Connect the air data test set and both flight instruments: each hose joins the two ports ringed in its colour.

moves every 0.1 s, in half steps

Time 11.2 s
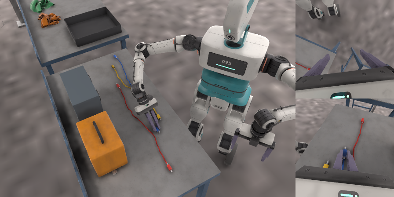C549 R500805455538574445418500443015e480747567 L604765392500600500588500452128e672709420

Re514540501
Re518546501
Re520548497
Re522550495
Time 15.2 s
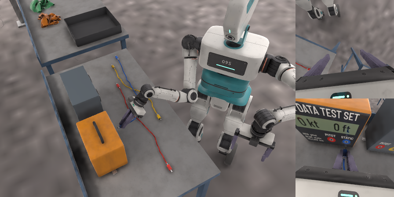C549 R448794455441574469454500589015e548782499 L603765392500600500588500452128e672709420

R496502498
hold
hold
hold
R492498497498500502500
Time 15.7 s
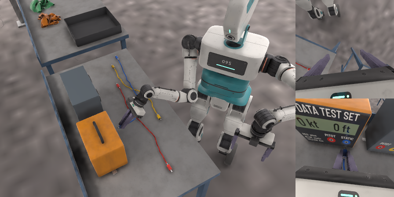C549 R448794454440574469454500589015e548782499 L603765392500600500588500452128e672709420

R486498495498500504500
R482498493498500504500
R483500491498500504500
R484500493
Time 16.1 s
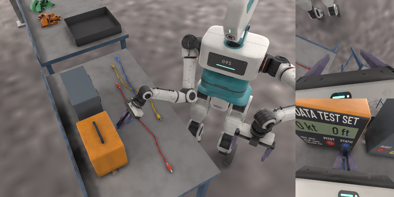C549 R444794453438572468454500589015e547782499 L603765392500600500588500452128e672709419

R488500493
R488500493e495492492
R488500493e495490490
R486498493
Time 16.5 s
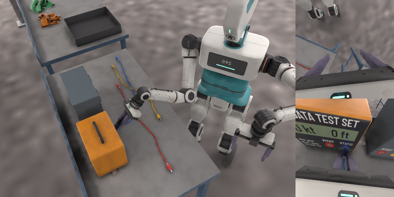C549 R441794452439572468454500589015e545780498 L603765392500600500588500452128e672709420

R486498493
hold
R490498493
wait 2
R484498493498500504500
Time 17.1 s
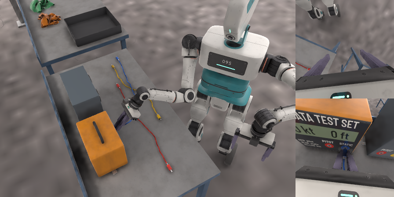C549 R441794451439573468454500589015e544779497 L604765392500600500588500452128e672709420

R477496490
R473496490498500506500
R469496488495500508500
R463494488
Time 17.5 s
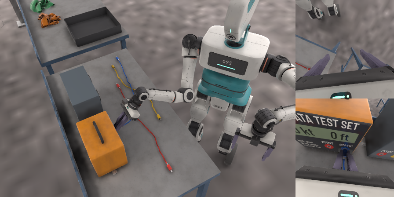C549 R440794451439573468454500589015e542779497 L604765392500600500588500452128e673709420

R457494485495500510500
R457494487
R465494490495502512500
hold
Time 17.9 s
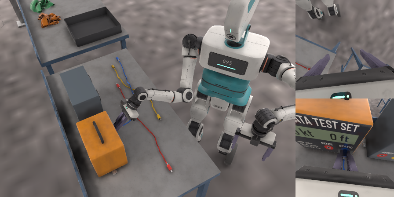C549 R439794450440573468453500588015e541778497 L604765392500600500588500452128e673709420

hold
R476496492495502510500
R488496497495502508500
R496498500498502506500
R502498500
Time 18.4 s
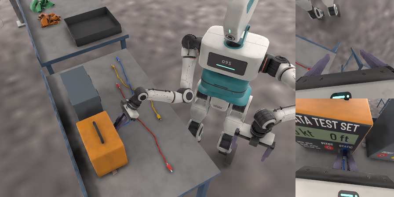C549 R439794450440573468453500588015e542779497 L603765392500600500588500452128e672709419

R504498502
hold
R504498502500500500500
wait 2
R502498500
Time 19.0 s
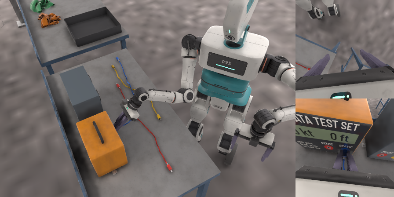C549 R439794450438572468454500589015e543779497 L603765392500600500588500452128e672709419

hold
hold
hold
R500500500
hold
